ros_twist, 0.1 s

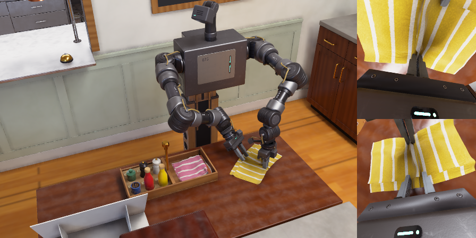R 461 16 17, 54 38 -75, 58 -82 0, 29. L 558 83 14, 0 0 -100, -55 83 -1, 3. Base. Camera 1733 -713 1272, -78 24 -57, 32 95 -4

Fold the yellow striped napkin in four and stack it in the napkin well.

right_twist: {linear: {x: 0.000, y: 0.000, z: 0.000}, angular: {x: -0.02, y: 0.03, z: 0.00}}
right_gripper: {position: 0.027}
left_twist: {linear: {x: 0.000, y: 0.000, z: 0.000}, angular: {x: 0.00, y: 0.00, z: 0.00}}
left_gripper: {position: 0.005}
cmd_vel: {linear: {x: 0.000, y: 0.000}, angular: {z: 0.00}}
